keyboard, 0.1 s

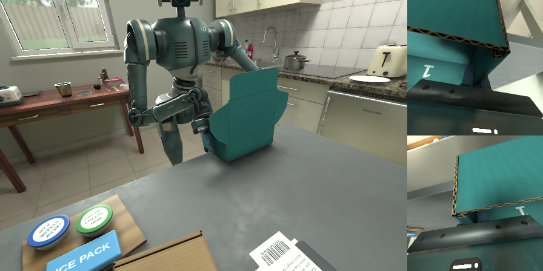R 28 374 596, 27 85 -44, 86 -1 52, 9. L 233 358 702, 31 84 -44, 86 -5 51, 10. Base. Camera 1203, -2 47 88, 100 4 0

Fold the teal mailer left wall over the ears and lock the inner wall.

R> x3 L> f1 x2
